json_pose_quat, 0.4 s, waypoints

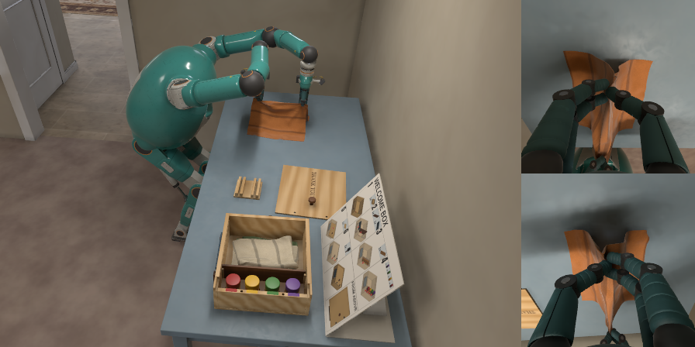R 377 -22 134, 1 0 -100, 3 100 0, 0, tips 0 -3 142, 12 6 145, -12 1 143. L 581 -30 134, -1 1 -100, -1 -100 -1, 0, tips 0 5 142, 12 -6 144, -12 -7 144. Base. Camera 570 -1727 1090, -8 77 -63, 99 13 4
{"right": {"position": [0.377, -0.022, 0.134], "rotation": [0.006, 0.013, 1.000, -0.001], "gripper": 0.000, "thumb": [0.000, -0.003, 0.142], "index": [0.012, 0.006, 0.145], "middle": [-0.012, 0.001, 0.143]}, "left": {"position": [0.581, -0.030, 0.134], "rotation": [0.007, -1.000, 0.005, 0.006], "gripper": 0.000, "thumb": [0.000, 0.005, 0.142], "index": [0.012, -0.006, 0.144], "middle": [-0.012, -0.007, 0.144]}, "base": [0.000, 0.000, 0.000]}

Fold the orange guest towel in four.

{"right": {"position": [0.377, -0.022, 0.172], "rotation": [0.008, 0.012, 1.000, -0.001], "thumb": [0.000, 0.011, 0.134], "index": [0.012, -0.006, 0.139], "middle": [-0.012, -0.007, 0.139]}, "left": {"position": [0.581, -0.030, 0.172], "rotation": [0.007, -1.000, 0.005, 0.007], "thumb": [0.000, -0.007, 0.135], "index": [0.012, 0.004, 0.140], "middle": [-0.012, 0.004, 0.139]}}
